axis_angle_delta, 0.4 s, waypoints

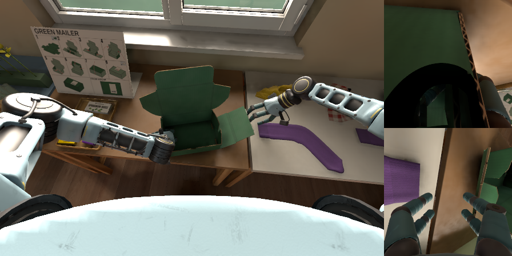R 484 -278 845, -1 52 -86, -13 85 51, 55, tips 18 -36 131, 19 35 131, -19 35 131, -19 -35 131. L 414 122 812, 60 13 -79, -22 98 0, 13, tips 18 14 129, 19 -15 128, -19 -11 130, -19 11 130. Base. Head 0 62. Camera 116 -2 1444, 47 0 -88, 0 -100 0

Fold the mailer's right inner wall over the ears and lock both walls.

right position: -0.6 4.0 3.4; rotation: 0.95 0.31 0.03 1.3; gripper: 5.5; thumb: 0.0 0.0 0.0; index: 0.0 0.0 -0.1; middle: 0.0 0.1 0.0; ring: 0.0 0.0 0.0
left position: 0.3 0.1 -0.4; rotation: 0.14 -0.99 -0.06 2.1; gripper: 1.2; thumb: 0.1 -0.1 0.0; index: 0.0 0.1 0.0; middle: 0.0 1.0 -0.4; ring: 0.0 -1.0 -0.4
base: 0.0 0.0 0.0
head: -0.1 -0.1
